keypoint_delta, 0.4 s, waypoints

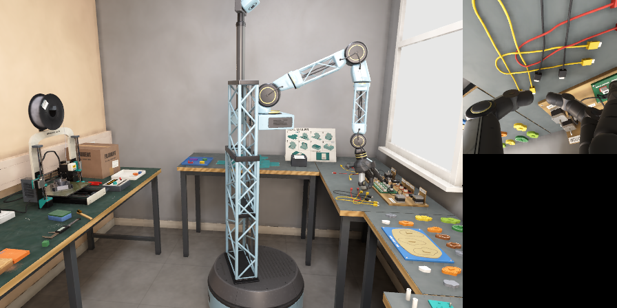R 763 566 1677, 24 96 -14, 69 -6 73, 21, tips 0 -23 158, 30 125 157, 0 21 160, -30 125 157. Base. Camera 635, 0 21 98, 100 0 0

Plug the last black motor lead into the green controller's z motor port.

R518518495455505511472510506t500501500i500501500m500500500r500500500 B500500500
